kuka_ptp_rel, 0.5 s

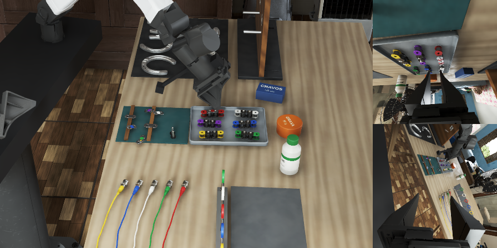R joints -17 -78 164 51 45 98, 218 -191 195, 67 53 -52, 73 -32 61, 75. L joints 23 48 75 20 110 27, 597 111 55, 65 9 -75, -17 99 -3, 23. Camera 835 -1192 1004, -19 77 -61, 97 24 0

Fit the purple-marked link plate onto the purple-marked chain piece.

L: PTP_REL {A1 0.00, A2 7.86, A3 -9.06, A4 -6.38, A5 3.02, A6 7.57}
L: GRIP(23.5)
